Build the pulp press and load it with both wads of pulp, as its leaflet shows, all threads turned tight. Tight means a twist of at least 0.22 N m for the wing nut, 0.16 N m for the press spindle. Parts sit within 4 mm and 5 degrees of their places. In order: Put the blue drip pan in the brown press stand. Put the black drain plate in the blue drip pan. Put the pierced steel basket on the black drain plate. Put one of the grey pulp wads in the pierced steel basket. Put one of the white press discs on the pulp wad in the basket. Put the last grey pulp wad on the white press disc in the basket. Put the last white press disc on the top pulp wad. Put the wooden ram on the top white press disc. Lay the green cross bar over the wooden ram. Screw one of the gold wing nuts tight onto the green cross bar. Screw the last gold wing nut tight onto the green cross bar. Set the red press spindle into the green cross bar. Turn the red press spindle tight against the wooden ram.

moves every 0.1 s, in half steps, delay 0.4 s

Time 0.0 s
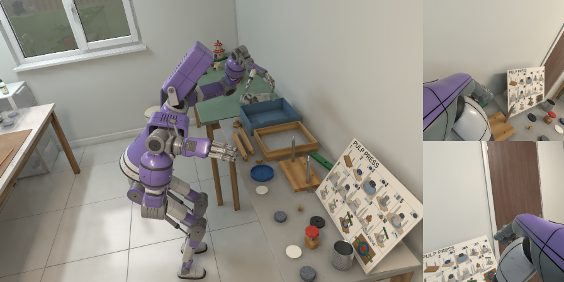C532 R492648469573561530562459433096t515488623i521606624m504606625r487607622e421701467 L539650594484567427402496517096t515512623i521394624m504394625r487393622e501676676

hold
Rt500499499i500502499
Rt500492497i500509496m500505498r500503499
Rt499485492i500515491m500514492r500509495
Rt501480487i500522485m500516489r500515490
Rt501483487m500515488r500517488
Rt499490492i500510491m500509492
Rt500495495i500505495m500508493r500508494
Rt500498497r500506495
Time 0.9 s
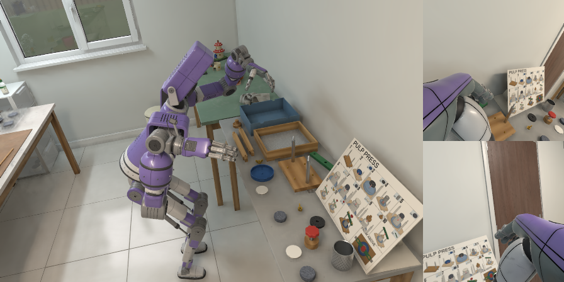C532 R492648469573561530562459433096t515481620i521612621m504612623r487610620e421701467 L539650594484567427402496517096t515512623i521394624m504394625r487393622e501676676

Rt500501500i500499501m500501500r500502498
R516510498504504504500t500506505i500495505m500496504r500494505 L498500500492500506500
R538528494510510510500t500505505r500494505 L496498498480498516500
R566554492518518516500t500505504i500494505m500495504r500494504 L494494500466496528500
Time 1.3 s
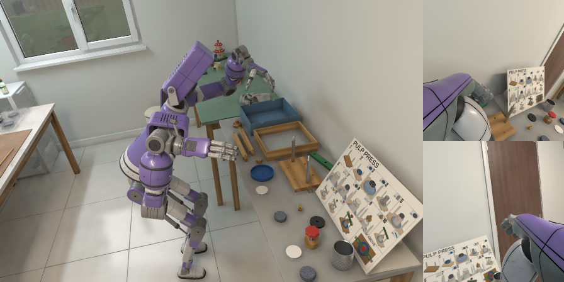C532 R492648469573561530562459433096t515464608i521629608m504627610r487627608e421701467 L539650594484567427402496517096t515512623i521394624m504394625r487393622e501676676

R588580492522526522500t500503502i500495503m500495504r500497502 L492492502452496538500
R592602494522530522500 L492488506444494546500
R584614498520532520500t500502501i500498501 L492484512444494550500
R570622502516530518500t500499500i500498501 L496480520446496550500
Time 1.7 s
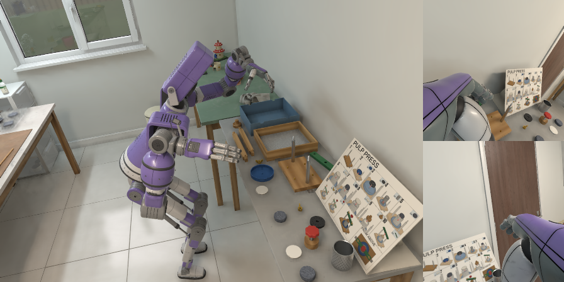C532 R496650468572563530561464429096t515468611i521626611m504626612r487625610e421701466 L538649594481561423402492517096t515512623i521394624m504394625r487393622e501678676

R558632508512526518500t500505503i500495503m500498501 L500480526444496552500
R542638514508522516500t500501501i500501500m500499500e490500502 L504480534446496554500
R530644520508520514500t500505503i500497502m500498501e488506504 L504480540446496556500
R514624522506514510500t500499499i500503499m500501500e488508506 L506480546446498554500
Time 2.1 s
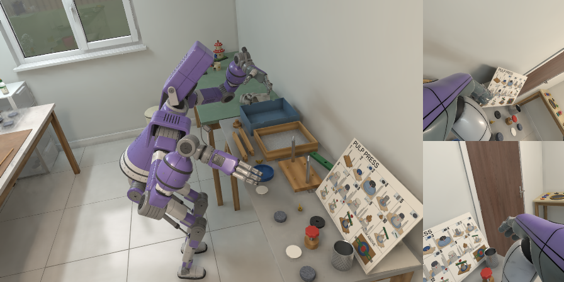C532 R513670467567569526549485414096t515471613i521621614m504621616r487622612e420699466 L536645594472522407407468521096t515512623i521394624m504394625r487393622e497689678

R504596520506510508500e490512506 L510484552446498554500
R498558514 L514486558446500556500
R498524506m500501499 L516488562448500556500
L518490566448500554500
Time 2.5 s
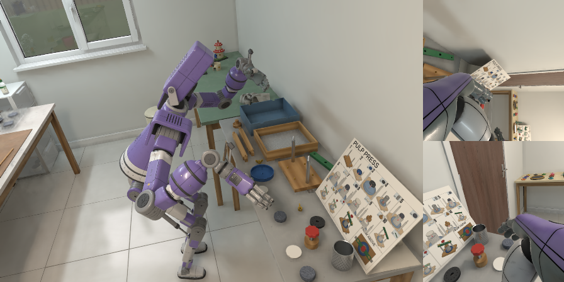C532 R523699469563575521535496406096t515474615i521619616m504620616r487622612e418699466 L537639601476474407424445535096t515512623i521394624m504394625r487393622e492699679

R500500500 L518494570448502554500
L520500572446504554500
L520504574446504552500
L520508578446504552500e462530504
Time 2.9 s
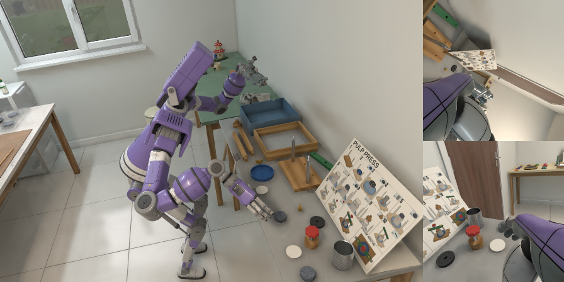C532 R523713472561576520531500405096t515474614i521621615m504621616r487622612e417701467 L540634614496435425448437558096t515512623i521394624m504394625r487393622e484708681

L520512582446504552500
L520518582444506550500
L520522584442506550500
L518526584440506550500
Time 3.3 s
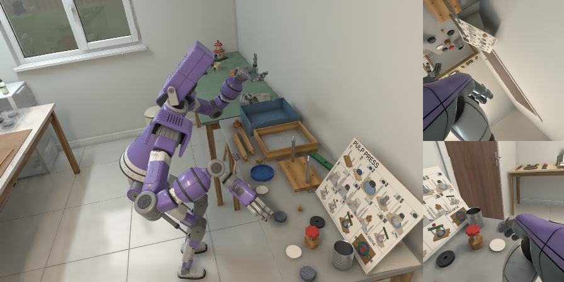C532 R523713472561577520531500405096t515474614i521621615m504622616r487622612e417701467 L545633630525415454473448581096t515512623i521394624m504394625r487393622e476715682

L516530582442506548500
L514536582440506546500
L512538580438506544500
L508540578438506542500
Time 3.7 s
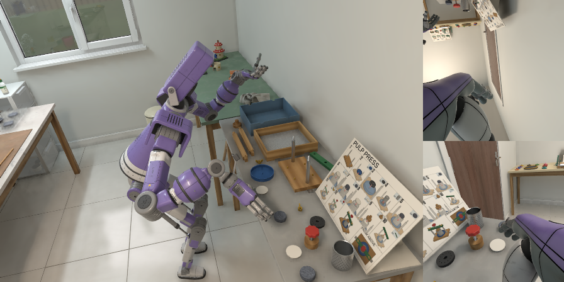C532 R523713472561577520531500405096t515474614i521621615m504622616r487622612e417701467 L551636649556418487491478597096t515512623i521394624m504394625r487393622e467719685

L506544578438506540500
L502548574436504540500
L500550572434504538500
L498550568432502536500
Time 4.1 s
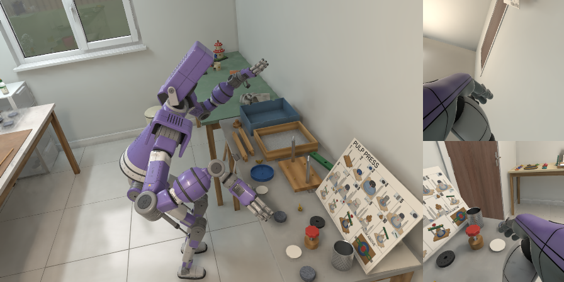C532 R523713472561577520531500405096t515474614i521621615m504622616r487622612e417701467 L555644667581443514497519598096t515512623i521394624m504394625r487393622e456719691

L496552564432502534500
L492554560434500534500
L488556556432498532500
L486554552432494530500
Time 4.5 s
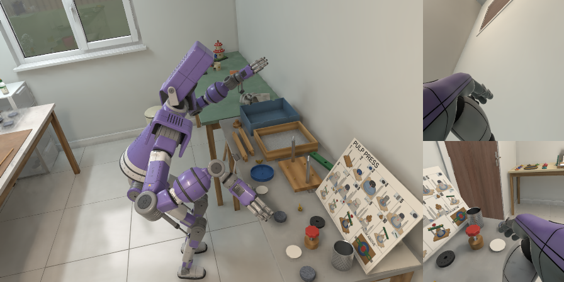C532 R523713472561577520531500405096t515474614i521621615m504622616r487622612e417701467 L556656683593479529489559580096t515512623i521394624m504394625r487393622e444714698

L486556550432492528500
L484556544430492528500
L480558540430490526500e470468510
L478558536430486526500
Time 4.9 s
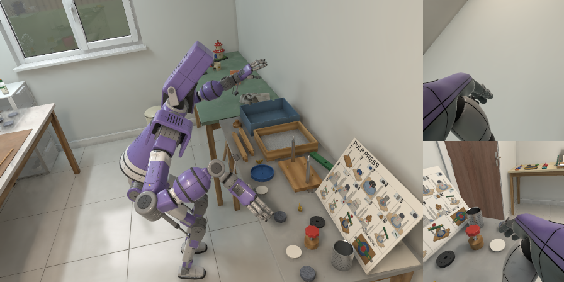C532 R523713472561577520531500405096t515474614i521621615m504622616r487622612e417701467 L555668696594518529471585543096t515512623i521394624m504394625r487393622e433706703

L476558532432482526500
L474558526432480526500
L470560524432476524500
L468556518434472524500
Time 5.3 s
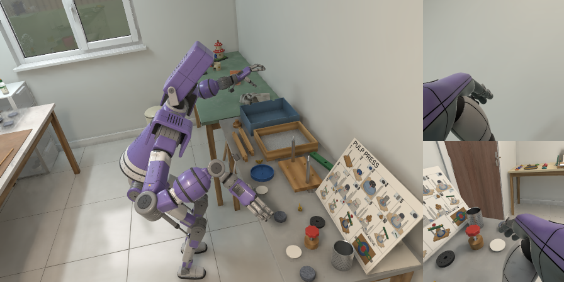C532 R523713472561577520531500405096t515474614i521621615m504622616r487622612e417701467 L551682705586548517452588496096t515512623i521394624m504394625r487393622e426699705

L466556514434470524500e494502498
L464556508438468524500e498502498
L460560506440464526500e498504498
L464550502450466524500e502502500
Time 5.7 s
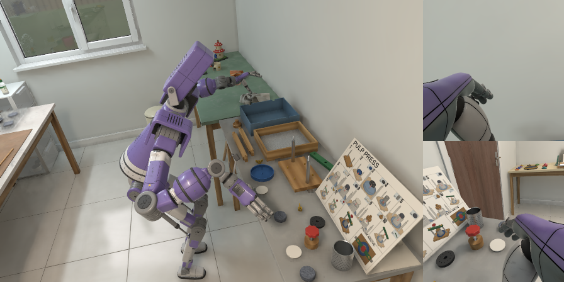C532 R523713472561577520531500405096t515474614i521621615m504622616r487622612e417701467 L545695711574567499442563449096t515512623i521394624m504394625r487393622e422698706

L470538500462472520500
L480524498478482512500
L492510498492494506500
L498502500498500502500
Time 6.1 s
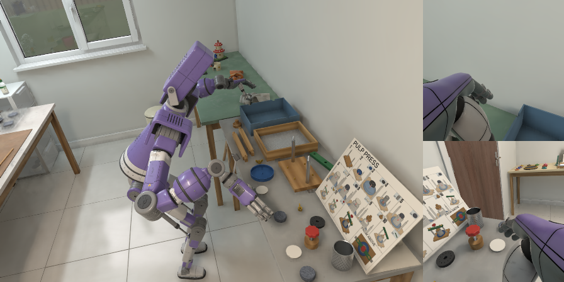C532 R523713472561577520531500405096t515474614i521621615m504622616r487622612e417701467 L537707712564575481451521415096t515512623i521394624m504394625r487393622e421699705

hold
hold
R498488494498490502500
R496468484492472504500
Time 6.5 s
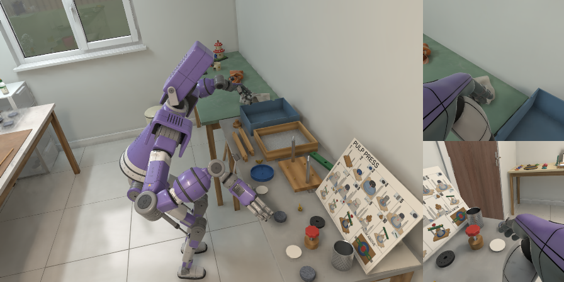C532 R523713472561577520531500405096t515474614i521621615m504622616r487622612e417701467 L532713712560576476462500407096t515512623i521394624m504394625r487393622e422699705

R486460476486452508500
R470462476480438510500
R448488488474432514500
R426524506466434518500
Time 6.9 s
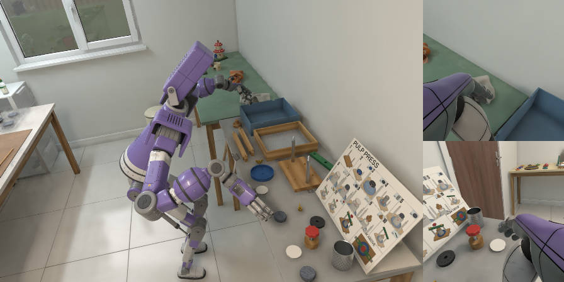C532 R523712472560577521534500406096t515474614i521621615m504622616r487622612e416701467 L532713712559577475462500407096t515512623i521394624m504394625r487393622e422699705

R412560526462438520500
R410582542462444520500
R434588568464450518500
R474578594472458516500
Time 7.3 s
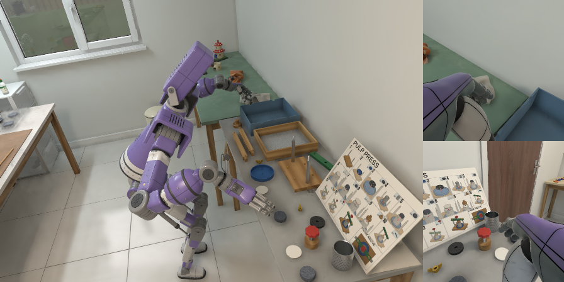C532 R517706468543584531568492427096t515474614i521621615m504622615r487622612e410700469 L532713712559577475462500408096t515512623i521394624m504394625r487393622e422699705

R520558612482470510500
R558536616494484504500
R578518610502494500500
R578508594506498498500
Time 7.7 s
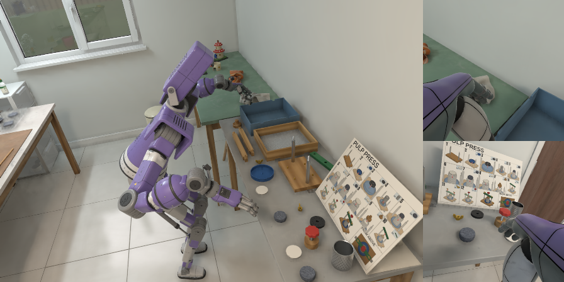C532 R499721476520596520592488463096t515474614i521621615m504622615r487622612e397705477 L532713712559577475462500408096t515512623i521394624m504394625r487393622e422699705

R572504584506500496500e620438450
R556502564506502496500e600424460
R540502544e576444478 L500500500
R534502534504502496500e554500500
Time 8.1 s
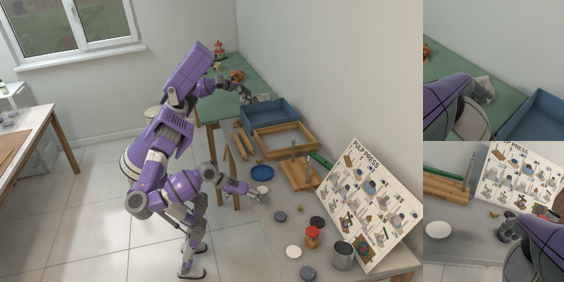C532 R508730499513598515597490478096t515474614i521621615m504622615r487622612e409702470 L532713712559577475462500407096t515512623i521394624m504394625r487393622e422699705

R534500534e546554518
R534500536504500498500e542578530
R538502548
R550502576498492500500
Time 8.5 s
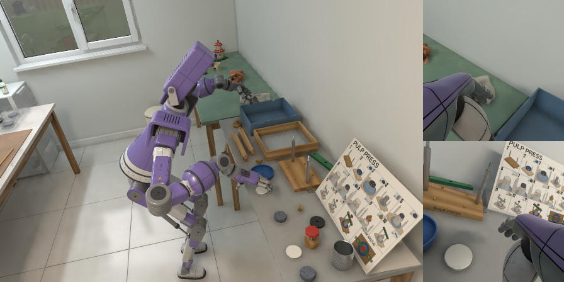C532 R520731514515597518597490477096t515474614i521621615m504622615r487622612e430688461 L532713712559577475462500407096t515512623i521394624m504394625r487393622e422699705

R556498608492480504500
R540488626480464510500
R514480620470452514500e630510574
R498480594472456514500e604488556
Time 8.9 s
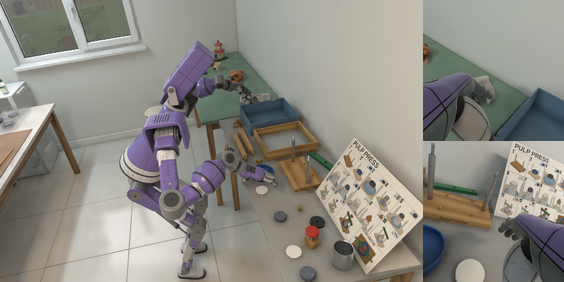C532 R527732521516597520597489476096t515474614i521621615m504622615r487622612e440702467 L532713712559577475462500408096t515512623i521394624m504394625r487393622e422699705

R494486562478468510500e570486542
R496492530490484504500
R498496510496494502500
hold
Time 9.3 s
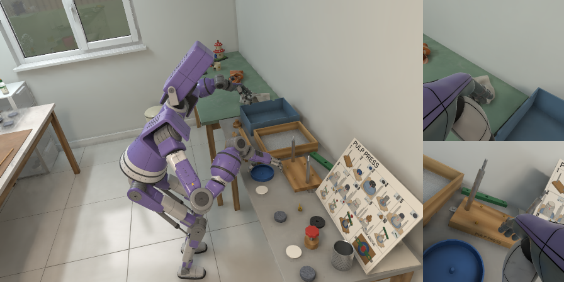C532 R535730545506599509600494501096t515474614i521621615m504622615r487622612e467714484 L532713712559577476462500407096t515512623i521394624m504394625r487393622e422699705

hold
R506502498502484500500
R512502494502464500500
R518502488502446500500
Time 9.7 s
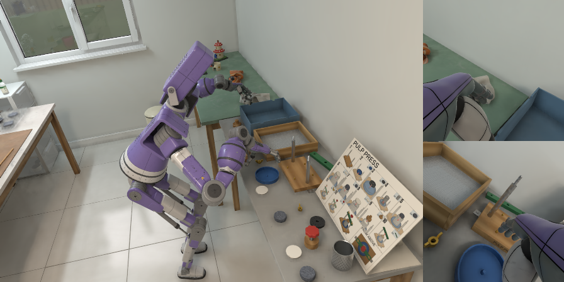C532 R533728553500600499599500516096t515474614i521621615m504622615r487622612e476712489 L532713712559577475462500408096t515512623i521394624m504394625r487393622e422699705

R520500486502436500500
R522500486502430500500
R522500488502432500500
R518500490502446500500
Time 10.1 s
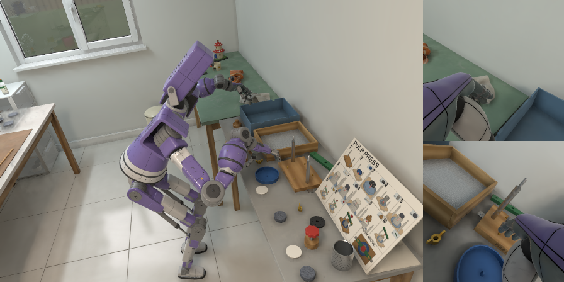C532 R535728553500600500596500528096t515474614i521621615m504622615r487622612e475711487 L532713712559577475462500408096t515512623i521394624m504394625r487393622e422699705

R512500492502462500500
R506498496500480500500
R502500498500492500500
hold
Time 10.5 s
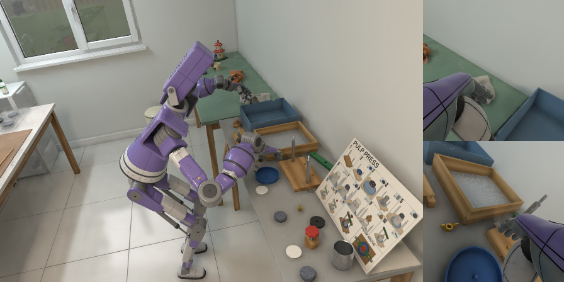C532 R539729550500600500572500569096t515474614i521621615m504622615r487622612e474706483 L532713712559577475462500408096t515512623i521394624m504394625r487393622e422699705

hold
R498524502
R494550504498502500500
R492564504
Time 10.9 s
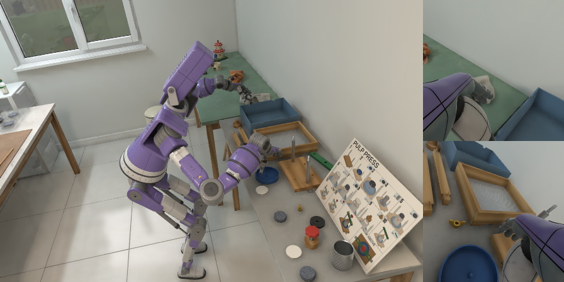C532 R540728549499600501558500581096t515474614i521621615m504622615r487622612e475705483 L532713712559577475462500408096t515512623i521394624m504394625r487393622e422699705

R492562504
R494548504500500498500
R496534504
R498516502
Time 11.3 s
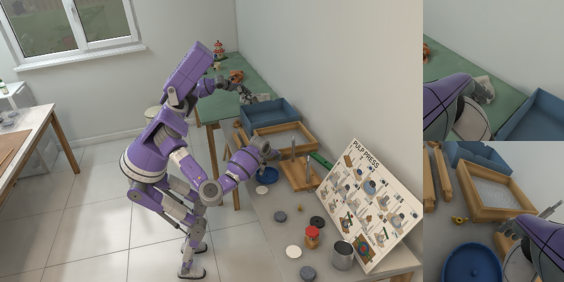C532 R540733549499600500559500581096t515474614i521621615m504622615r487622612e474707483 L532713712559577475462500408096t515512623i521394624m504394625r487393622e422699705

hold
hold
R500500500t500502502i500495503m500497502r500497502
Rt500505504i500492505m500495504r500495504
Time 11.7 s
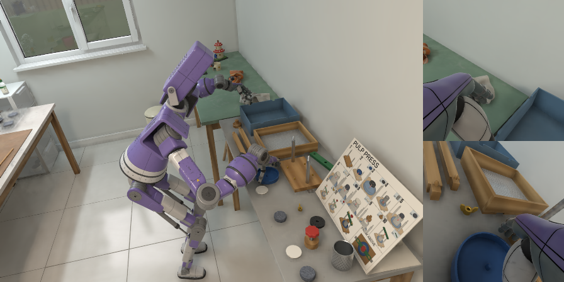C532 R539744550500600500559500581096t515474614i521621615m504622615r487622612e470711484 L532713712559577475462500408096t515512623i521394624m504394625r487393622e422699705

Rt500505503
Ri500494504m500495504r500495503
Ri500494503m500495503r500494503
Ri500494503m500494503r500494503
Rt500502501i500494503m500494503r500496503
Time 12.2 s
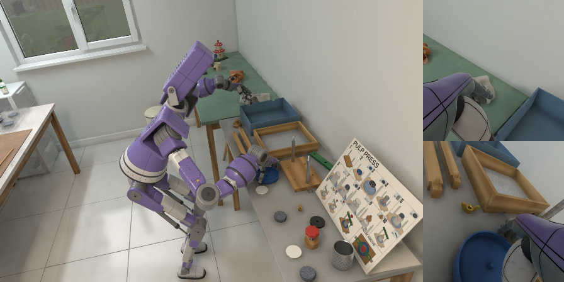C532 R539745550500600500559500581096t515475616i521617618m504619617r487619614e470711484 L532713712559577475462500408096t515512623i521394624m504394625r487393622e422699705

Rt500503502i500501500m500495503r500496502
Rt500499500m500496503r500496502
Rt500498499i500500499m500495502r500495502
Rm500494501
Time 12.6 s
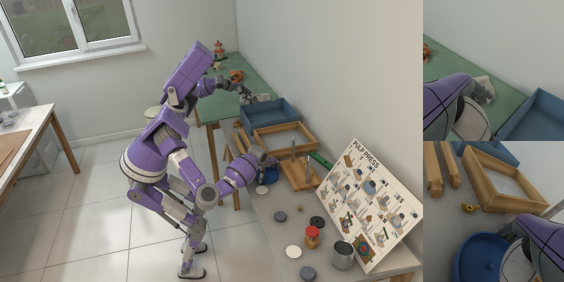C532 R539745550500600500559500581096t515479618i521610622m504613622r487613618e470711484 L532713712559577475462500408096t515512623i521394624m504394625r487393622e422699705

Rt500501500i500498501m500499500r500496501
Rt500510504i500495502m500498500r500496500
Rt500518506i500490504m500496501
Rt500522506i500487504m500492501
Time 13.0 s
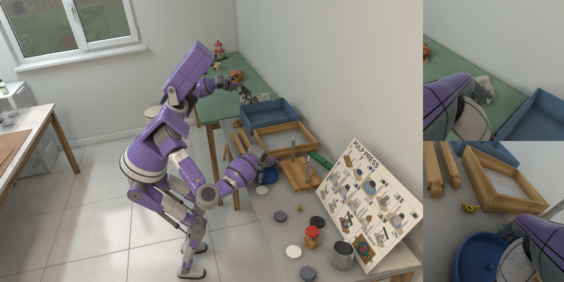C532 R539744550500600500559500581096t515478618i521611622m504608625r488608621e470711484 L532713712559577475462500408096t515512623i521394624m504394625r487393622e422699705

Ri499486504m500490502r500496501
Rt499517503i499484504m500489501
hold
Rt498517503
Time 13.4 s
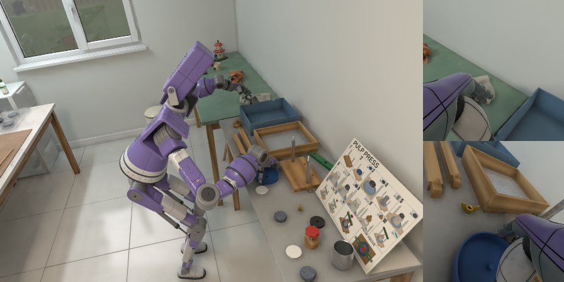C532 R539744550500600500559500581096t516482620i521609622m504607625r488603621e470711484 L532713712559577475462500408096t515512623i521394624m504394625r487393622e422699705

R502498500
R506470498500502500500
R518440496500506500500
R554430490500516498500t497516503r501495501
R586438486500528500500
R592448478500538500500
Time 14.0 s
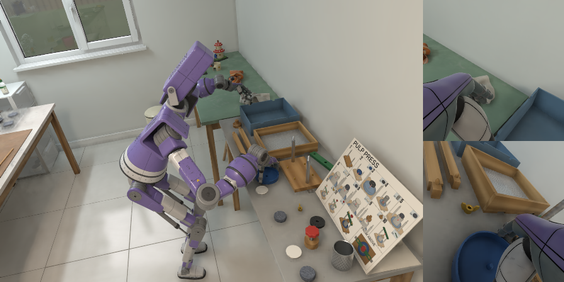C532 R539744550500600500559500581096t516484621i521609622m504608625r487603621e471711484 L532713712559577475462500408096t515512623i521394624m504394625r487393622e422699705

R584460474500544500500
R590492488500538498500t496515503m501489501
R604522508500526498500
R596536518500516498500
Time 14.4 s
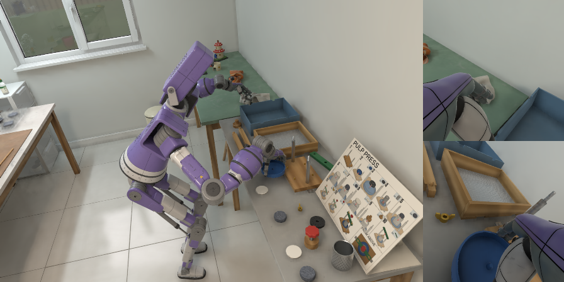C532 R549732548500600500567500574096t516483621i521609622m504607625r487602622e478707487 L532713712559577475462500407096t515512623i521394624m504394625r487393622e422699705

R570528514498512498500
R538516508
R514506504
hold
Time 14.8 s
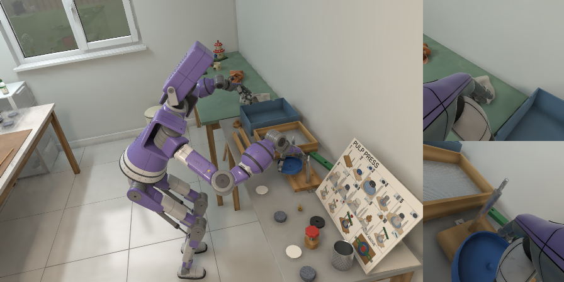C532 R568729546499600500584501554096t515483620i521609622m504607625r487602622e489704496 L532713712559577476462500407096t515512623i521394624m504394625r487393622e422699705

hold
R500514498t498514503
R500526498
R500530500
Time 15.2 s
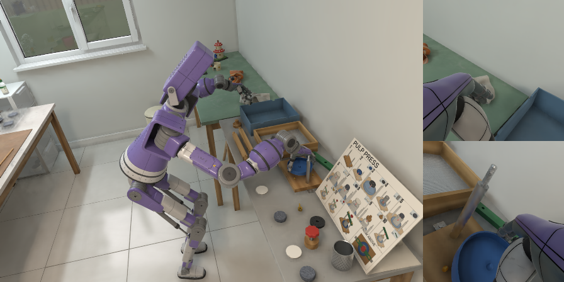C532 R578733548499600500587501550096t515483620i521609622m504607625r487602622e494703503 L532713712559577475462500408096t515512623i521394624m504394625r487393622e422699705

R500524500
R500512500
R500504500
hold
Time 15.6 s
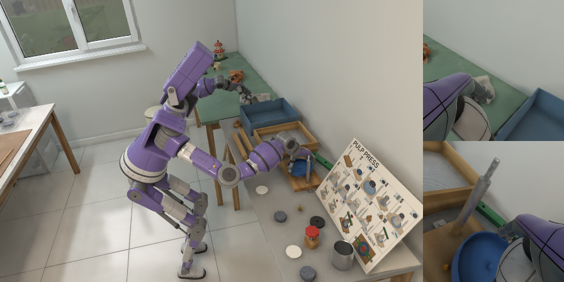C532 R578735548500600499587500550096t515483620i521609622m504607625r487602622e493704503 L532713712559577475462500408096t515512623i521394624m504394625r487393622e422699705

hold
Rt499507501i500493502m500494501r500498501
Rt499500500i500500501m500500501r500500501
Rt500499499i500501499m500501499r500501500
Rt500498499i500501499m500501499r500502500
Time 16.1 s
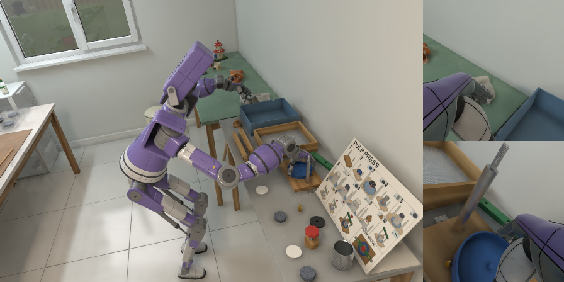C532 R578739548500600499587501550096t515483620i521608622m504607625r487602622e492705504 L532713712559577475462500408096t515512623i521394624m504394625r487393622e422699705

Rt500498499i500500499m500502498r500502500
Rt500498499i500502498m500503498r500503500
Rt502495497i500502497m500509495r500510495
Rt499496496i500509492r500511494
Rt498499499i500509492r500510494
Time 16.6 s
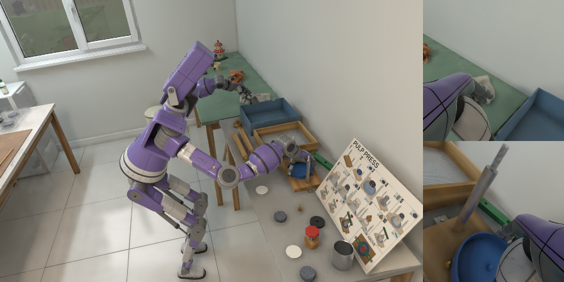C532 R578738548500600500587500550096t515479619i521611622m504608624r487604622e492705504 L532713712559577475462500408096t515512623i521394624m504394625r487393622e422699705

R500500500t499501501i500505497
Rt501502501i500500501
Rt501501500
hold
